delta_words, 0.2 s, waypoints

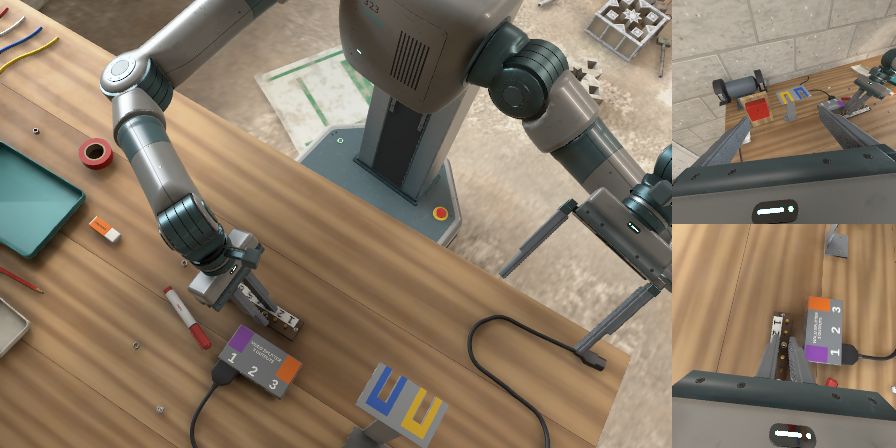R -43 1048 293, 43 87 -26, -53 0 -85, 18. L 348 767 230, -65 48 -59, -68 -4 73, 128. Base. Camera 1079, 7 91 41, 100 -8 0

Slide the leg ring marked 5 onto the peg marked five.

R right 0 close 18 L right 0 tipaway 0 B500500500
